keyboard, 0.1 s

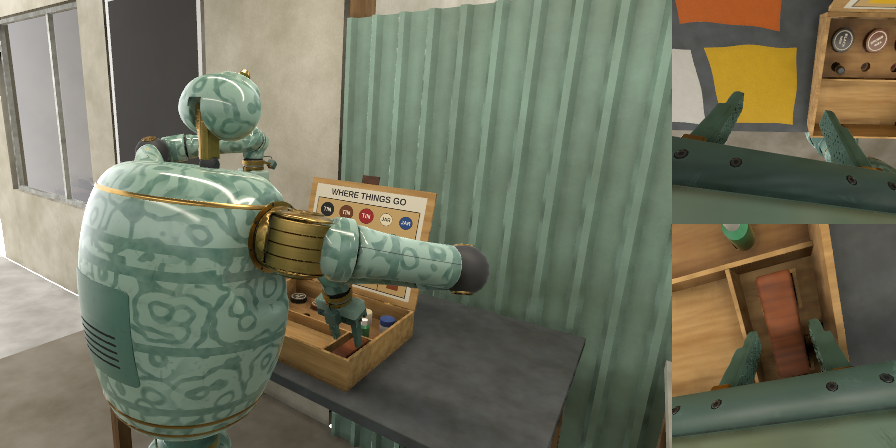R 46 519 980, 20 94 28, 81 0 -58, 53. L -249 286 1365, 0 100 0, 67 0 -74, 85. Base. Camera 599, 1 23 97, 100 -4 0

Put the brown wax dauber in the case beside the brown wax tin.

R> d1 r9 w2 k2 j1 L> a2 f13 w13 e3 x10
